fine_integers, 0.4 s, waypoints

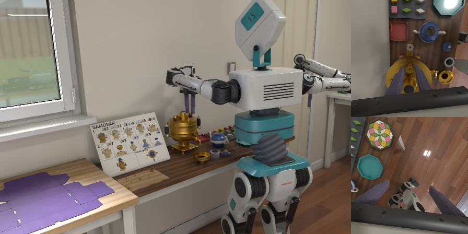R 220 -360 299, 0 0 -100, -85 -53 0, 128. L 567 179 243, 0 0 -100, -89 -45 0, 34. Base. Camera -1276 957 730, 91 -33 -25, -35 -93 -4
22043,-35971,29861,-27440,15222,-10,12800,56693,17909,24308,26721,-16506,-55,3410,0,0,0

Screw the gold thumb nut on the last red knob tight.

21957,-36002,29802,-27439,15223,-11,12800,56681,17876,24224,26687,-16561,-53,10,0,-2,-2
